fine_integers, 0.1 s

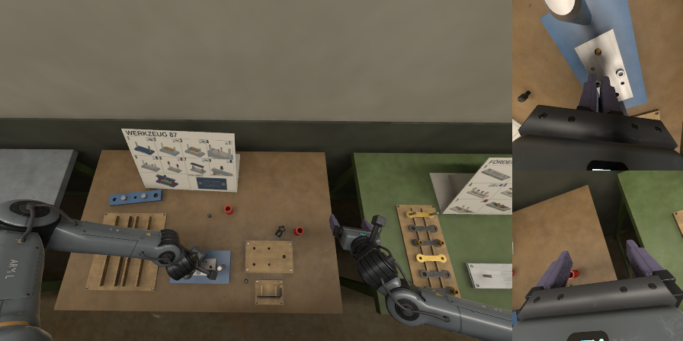R 311 -301 235, 62 -10 -78, -15 -99 0, 94. L 188 219 62, 0 0 -100, -82 57 0, 11. Base. Head 0 69. Camera 216 0 950, 36 0 -93, 0 -100 0
31111,-30109,23546,29036,-2177,10279,9400,18774,21859,6224,14482,-27869,-54,1099,0,0,0,-13,12015

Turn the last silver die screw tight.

31108,-30154,23552,29033,-2174,10278,9400,18770,21756,6233,14518,-27845,-49,2599,-15,-21,-3,-16,12015
